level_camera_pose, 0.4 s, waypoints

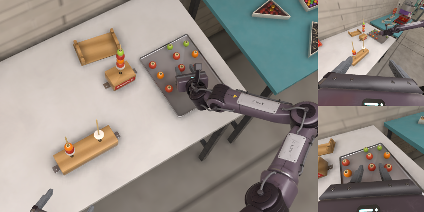R 233 1523 775, -19 56 80, 98 1 22, 45. L -128 1231 216, 35 55 76, 93 -8 -36, 110. Base. Camera 2405, 8 92 38, 100 -9 0
R558881444481556580598501522045 L468808304535555576593492464110 B500500500

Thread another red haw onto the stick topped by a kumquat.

R557888448482556581598500522045
